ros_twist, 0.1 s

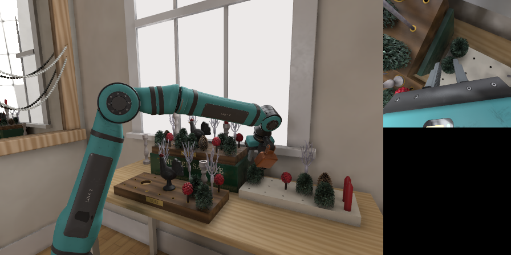R 742 -354 161, 35 36 -86, 71 -70 0, 30. Camera -162 -694 445, 78 60 -15, 61 -79 -2

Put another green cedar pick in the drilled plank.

twist: {linear: {x: 0.005, y: -0.006, z: -0.012}, angular: {x: 0.00, y: 0.00, z: 0.00}}
gripper: {position: 0.030}
